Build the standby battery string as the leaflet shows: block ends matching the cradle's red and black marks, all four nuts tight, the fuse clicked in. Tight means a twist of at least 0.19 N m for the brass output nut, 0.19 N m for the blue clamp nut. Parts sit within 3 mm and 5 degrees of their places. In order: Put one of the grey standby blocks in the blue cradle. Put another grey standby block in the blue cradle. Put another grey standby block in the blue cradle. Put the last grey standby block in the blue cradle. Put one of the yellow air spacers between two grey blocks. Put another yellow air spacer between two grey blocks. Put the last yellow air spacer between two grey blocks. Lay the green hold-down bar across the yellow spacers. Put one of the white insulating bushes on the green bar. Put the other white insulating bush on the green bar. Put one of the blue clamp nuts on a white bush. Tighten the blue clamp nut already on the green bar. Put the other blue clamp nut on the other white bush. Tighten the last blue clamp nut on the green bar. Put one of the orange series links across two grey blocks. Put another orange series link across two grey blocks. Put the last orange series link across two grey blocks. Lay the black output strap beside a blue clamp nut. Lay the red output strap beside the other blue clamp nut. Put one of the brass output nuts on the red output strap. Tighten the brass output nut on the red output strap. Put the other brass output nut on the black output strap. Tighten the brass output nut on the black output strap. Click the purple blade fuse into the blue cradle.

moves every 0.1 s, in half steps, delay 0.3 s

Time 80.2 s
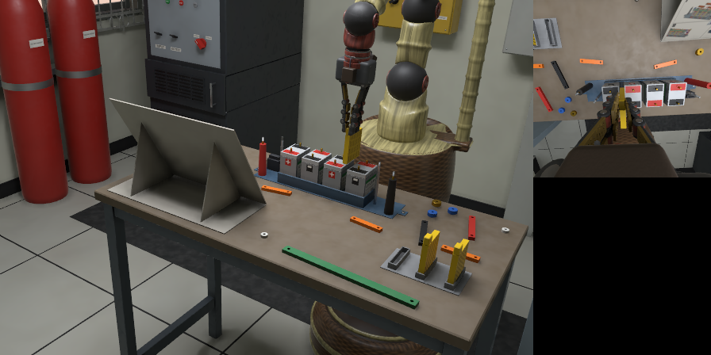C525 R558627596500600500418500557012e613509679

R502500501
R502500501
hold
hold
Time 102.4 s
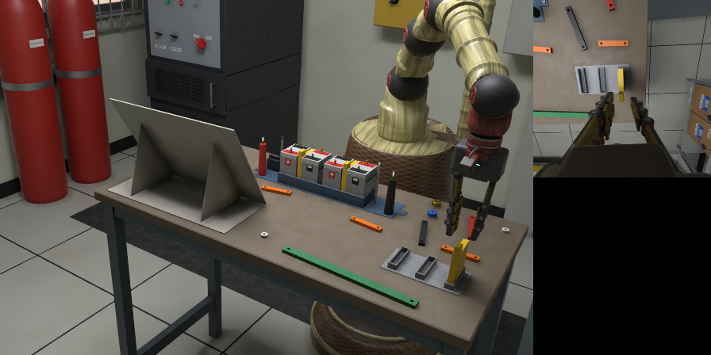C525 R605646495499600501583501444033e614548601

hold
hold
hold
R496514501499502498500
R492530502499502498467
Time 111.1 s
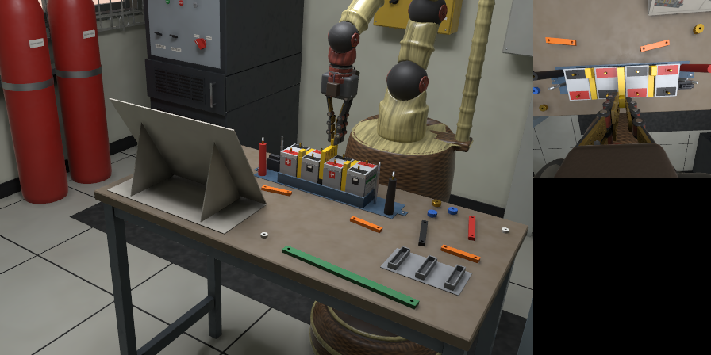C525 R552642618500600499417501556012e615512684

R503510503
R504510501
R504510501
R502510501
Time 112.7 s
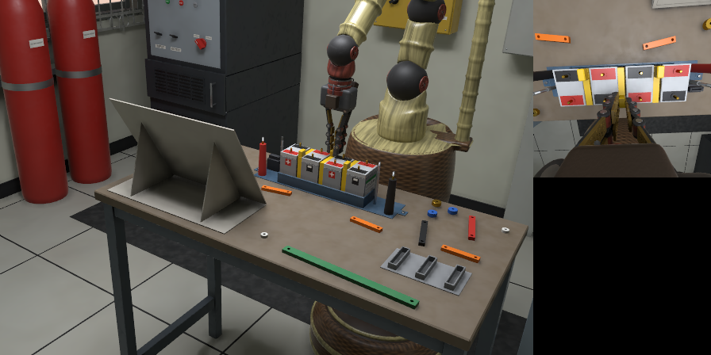C525 R552650618500600500417500556012e611513680

hold
hold
R502500501500500500513
hold
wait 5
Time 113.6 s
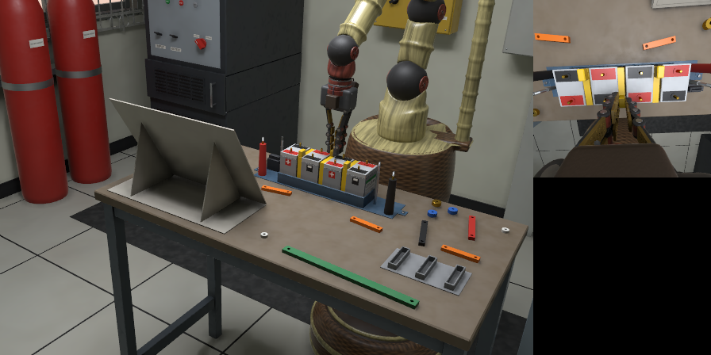C525 R552650618500600500417500556014e611513680

hold
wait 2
R502486501
R503472495500502500517
R501452473500508500500
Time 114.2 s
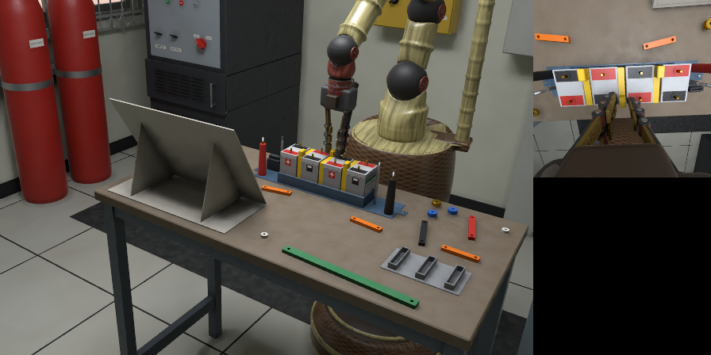C525 R552650618500600500417500556025e611513680

R498444447500514500500
R496460416500526500500
R495486391500540500500
R494506379500550500500
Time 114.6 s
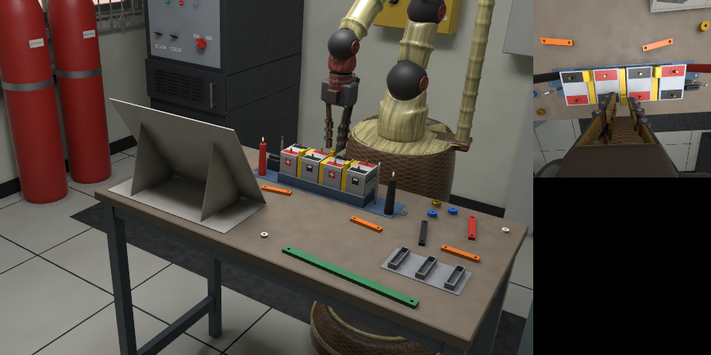C525 R552642614500600499420500560025e612512681

R494516377498556499500
R497520381498562499500
R497522381498568501500
R497522381496570501500
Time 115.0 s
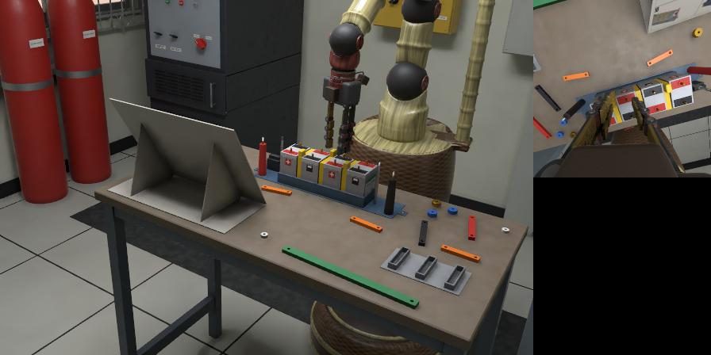C525 R550640590500600501442499581042e602515664

R496522379496570501500
R496522379496570501500
R496524379496568501500
R497524381498564501500
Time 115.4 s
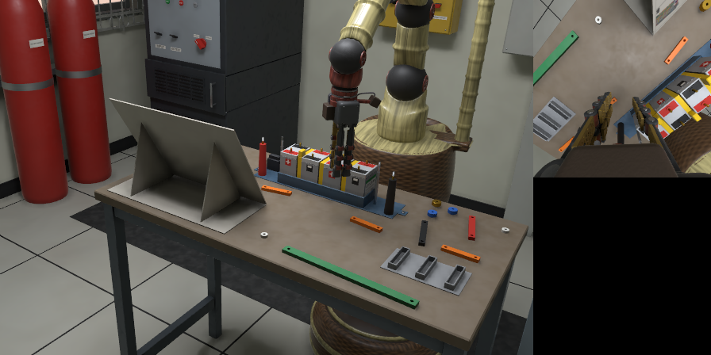C525 R548645564501600501489499599042e595522644

R497524381498558501500
R495526381497550503500
R495530383497542503500
R497544391496528501500
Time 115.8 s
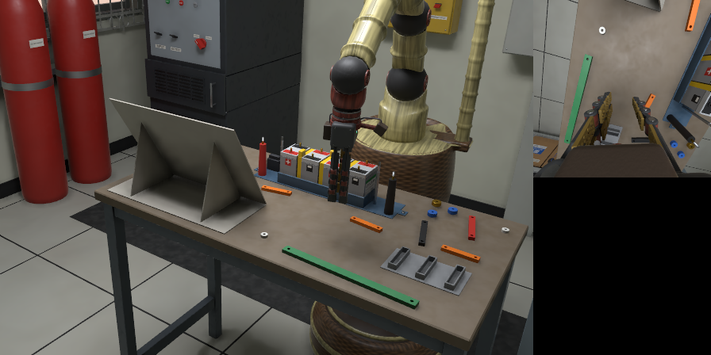C525 R546649537501600501537498593042e589534624

R497560405496516501500
R500570438
R502568470
R502550493
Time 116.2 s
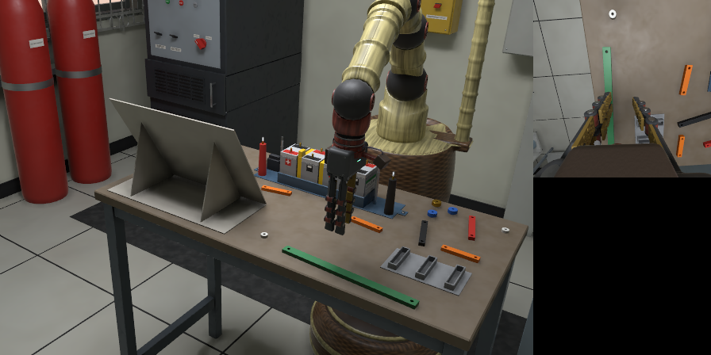C525 R544657513501600501560499580042e585552606

R502530501
R502514501
hold
hold
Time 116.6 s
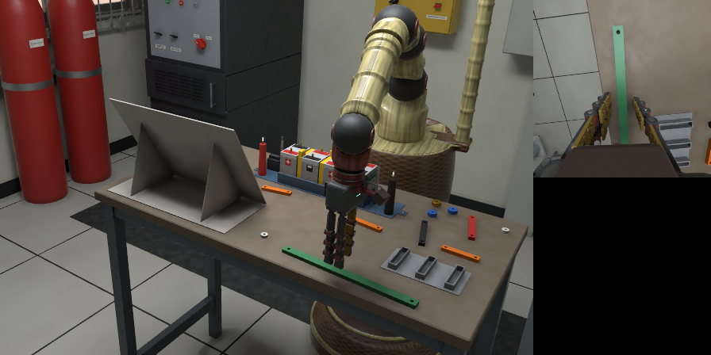C525 R544670506500600500562499579042e584559601

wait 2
R504502501
R504506501
R506510500
R504510501500498500500
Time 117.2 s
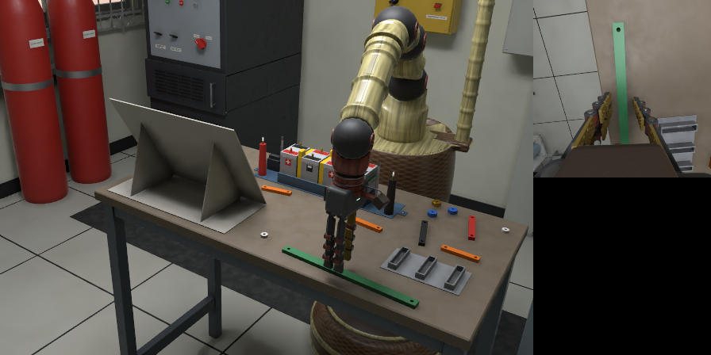C525 R544671506500600500562500579042e584560601

R504510501
R502510501
R502510501
R502510501
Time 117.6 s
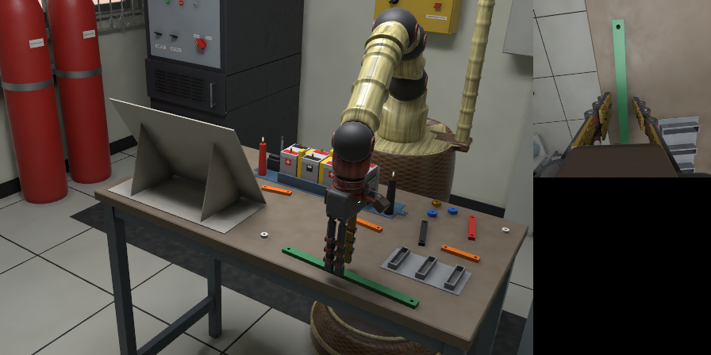C525 R545673506500600500561500579042e584561600

R503510503
R503508503
R503506503
R502506501
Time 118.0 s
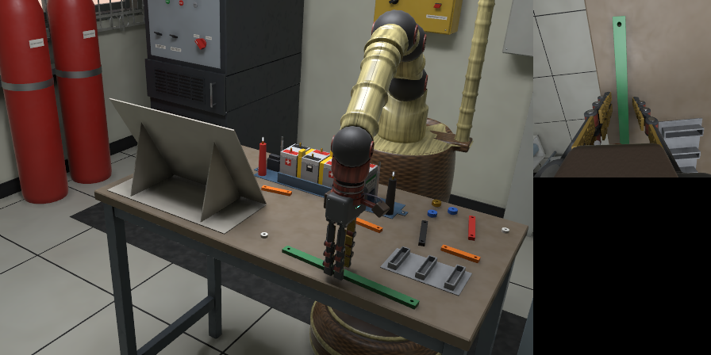C525 R544676506500600500561500579042e583562600

R504506501
R505506503
R503506503
R503510503
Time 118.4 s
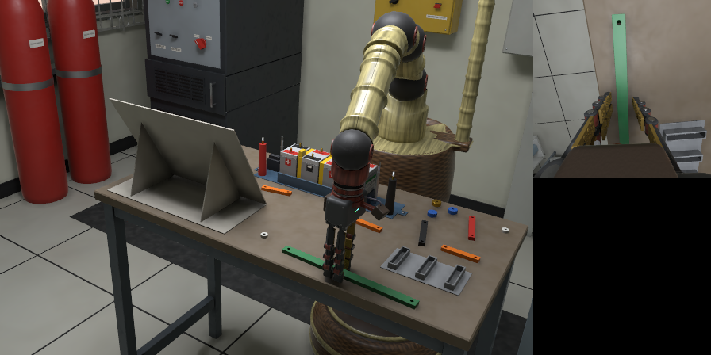C525 R544677506501600500561500579042e583563599

R503500503
hold
hold
hold
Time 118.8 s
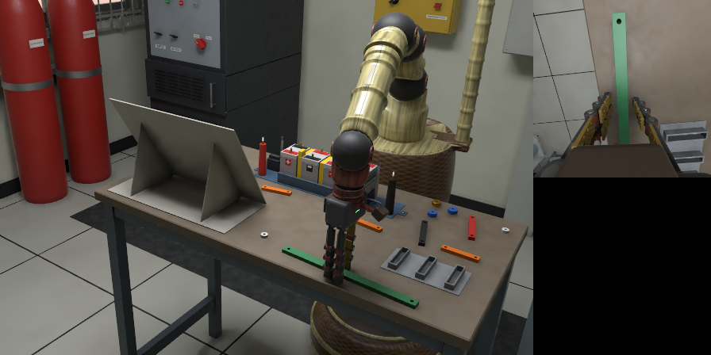C525 R544677506501600500561500579042e583563599

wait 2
R502496501501500502467
R502494501
R502494501
hold
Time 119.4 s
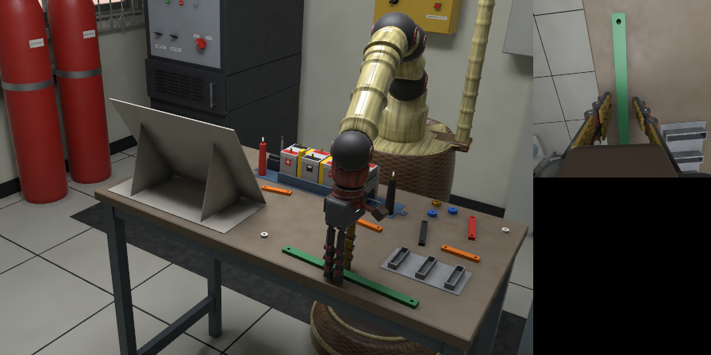C525 R544677506500600500561500579042e583563599

hold
hold
hold
hold
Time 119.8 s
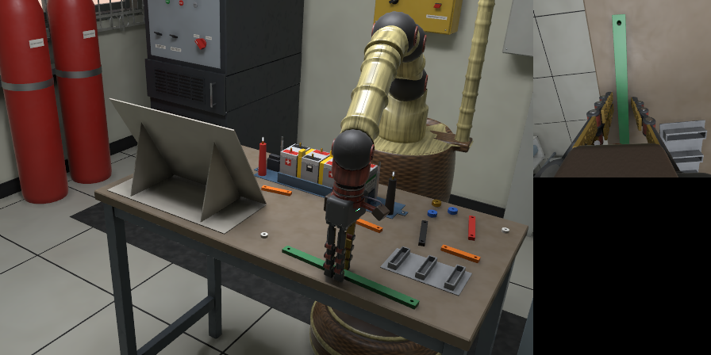C525 R544677506500600500561500579028e583563599

hold
R503484503
R504468507
R503442526
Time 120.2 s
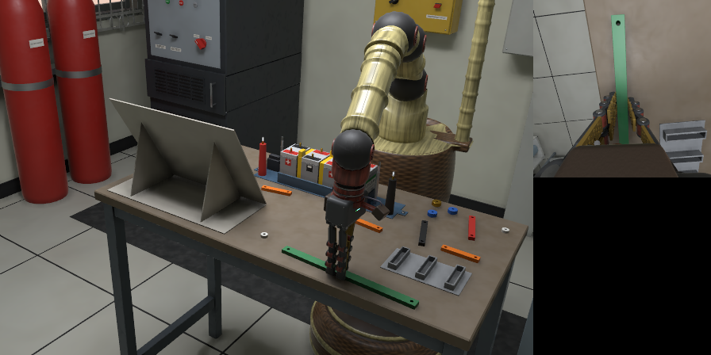C525 R544677506500600500561500579021e583563599

R503428549
R502430576
R503444596
R502456605499498498500
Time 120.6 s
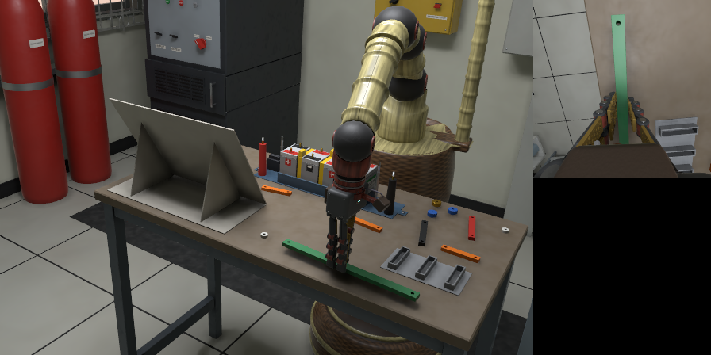C525 R544669509500600500561500579021e585553606

R500462608
R501464610504498499500
R501464610
R501462610502498499500
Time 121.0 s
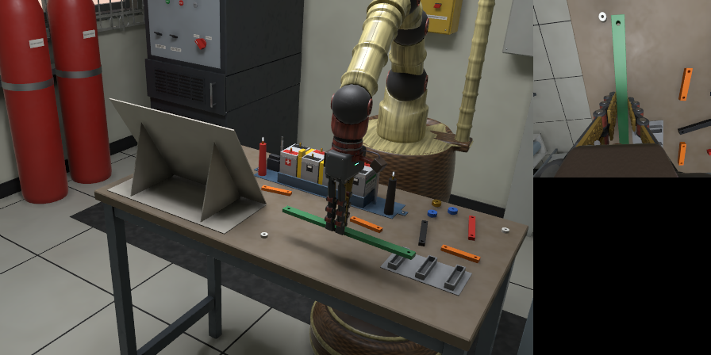C525 R545657530500600498560501580021e588536623

R503462609502498499500
R503462609
R501464610502498499500
R501464610502498499500
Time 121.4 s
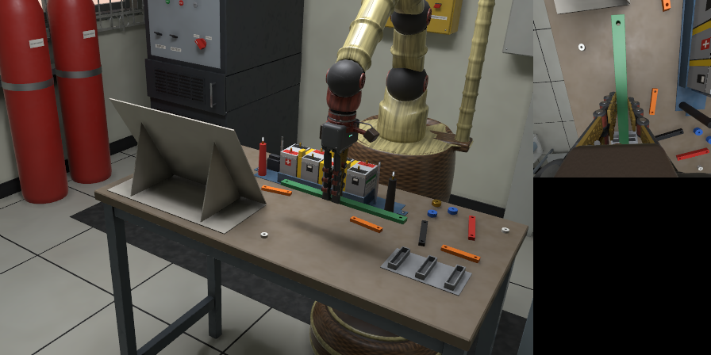C525 R544649553500600498559501581021e592524641

R501464610504498499500
R501462610
R501464610502498499500
R501466610
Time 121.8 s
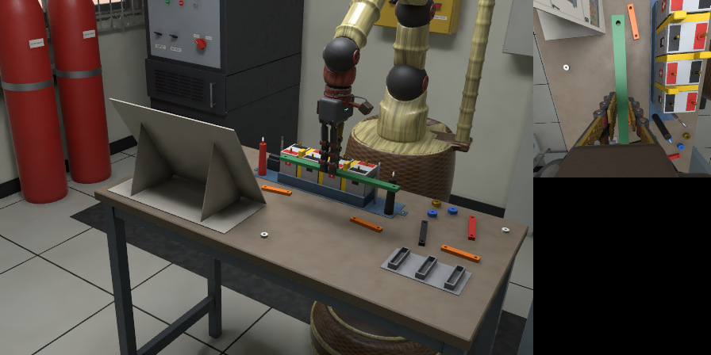C525 R544641577500600498558501582021e599516660

R502470607
R501490597
R501512579504500501500
R500528548
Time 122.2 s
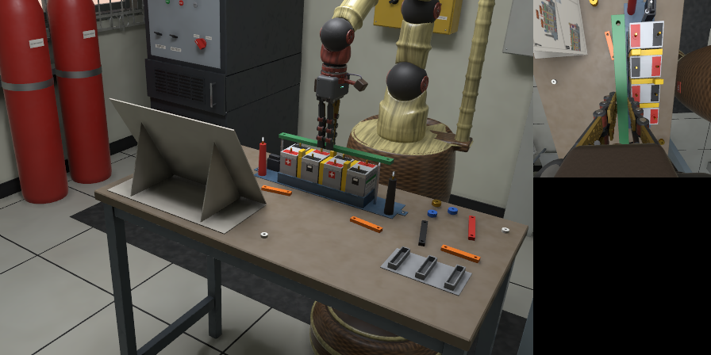C525 R544634600500600498557501582021e609512677

R499532521
R502530508
R502520501
R502510501
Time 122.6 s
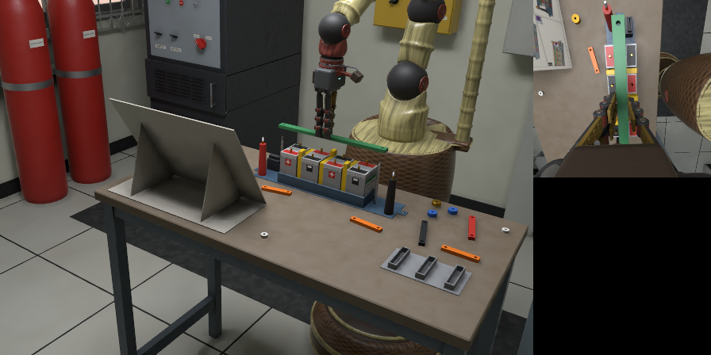C525 R544637614500600500557500582021e611512680

R503506503
hold
hold
hold
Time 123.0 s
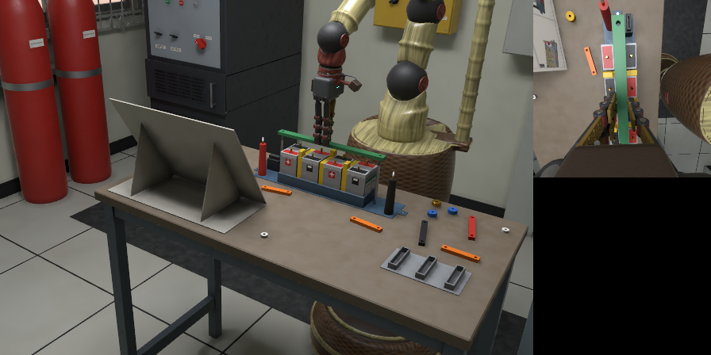C525 R544641615500600500557500582021e609512679

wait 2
R502500499
R502502499500498500500
R502504499
R502504499
R502504501
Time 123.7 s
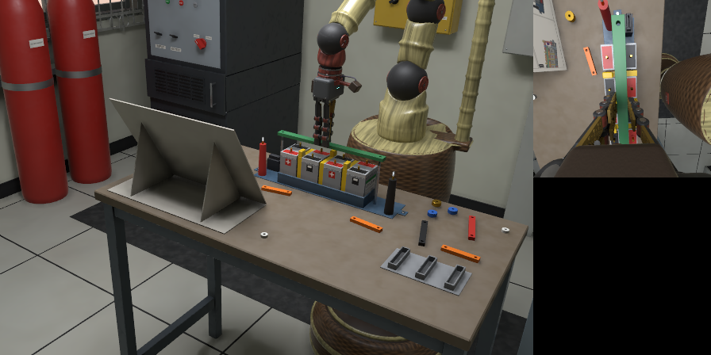C525 R544642614500600500557500582021e609512678

R502506501
R502506501
R502504501
R502504501
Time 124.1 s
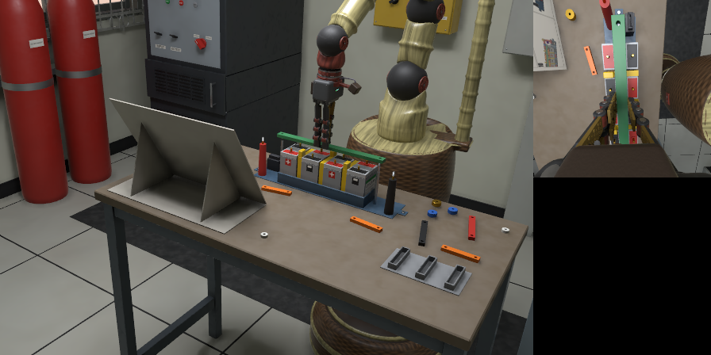C525 R544643614500600500556500583021e608513678

R504504501
R504504501
R503504503
R503504503
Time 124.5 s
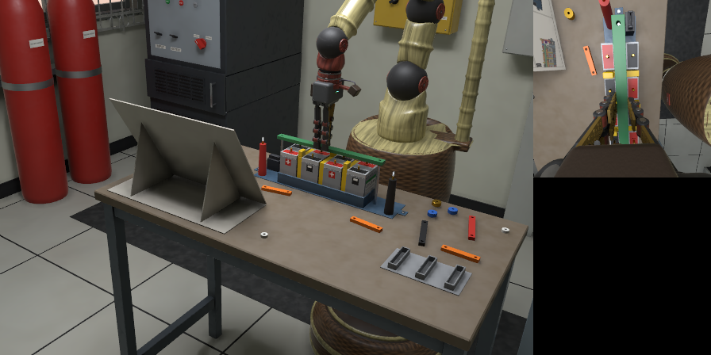C525 R544645614500600500556500583021e608513677

R502504501
R502504501
R502506501
hold
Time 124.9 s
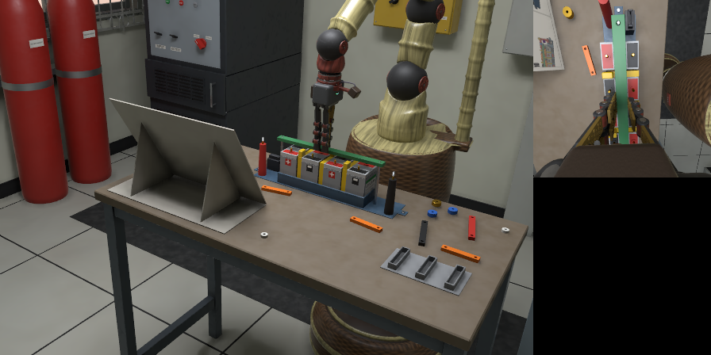C525 R544646614500600500556500583021e607513677

hold
R502502501
hold
R502500501
